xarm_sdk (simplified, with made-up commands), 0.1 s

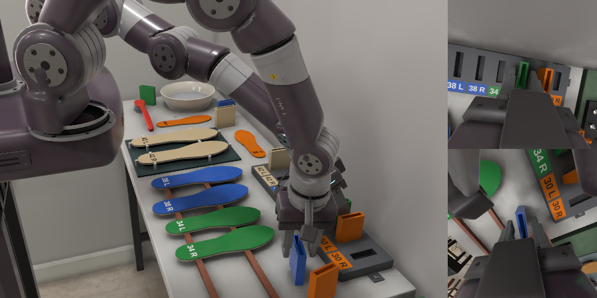R 418 -309 65, 4 17 -99, 96 -29 -1, 38. L 553 -220 73, 50 1 -86, 1 -100 0, 30. Base. Camera 75 -867 598, 30 84 -46, 94 -33 0
right.set_servo_cartesian([418.5, -309.1, 64.9, -179.7, -9.9, 73.0])
right.set_gripper_position(344)
left.set_servo_cartesian([553.3, -220.2, 73.5, -179.9, -30.2, 0.7])
left.set_gripper_position(272)
base.move(0.0, 0.0, 0.0)

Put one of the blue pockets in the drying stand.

right.set_servo_cartesian([419.0, -308.7, 63.8, -179.9, -9.8, 73.0])
left.set_servo_cartesian([553.1, -220.0, 73.7, -179.9, -30.3, 0.7])
